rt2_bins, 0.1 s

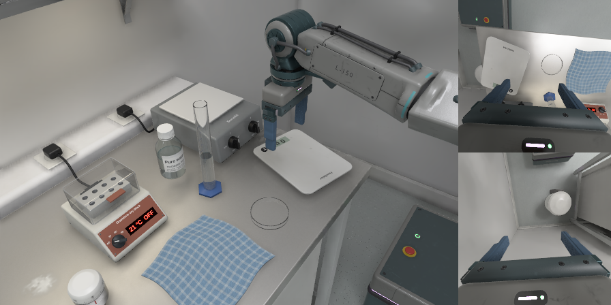R 725 -239 284, 0 0 -100, 0 100 0, 110. L 459 532 194, 0 -1 -100, 0 100 -1, 101. Camera 135 1076 649, 52 -58 -63, -77 -63 -5

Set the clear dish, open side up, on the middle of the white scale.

0 128 128 128 128 128 128 0 127 136 113 128 128 128 21
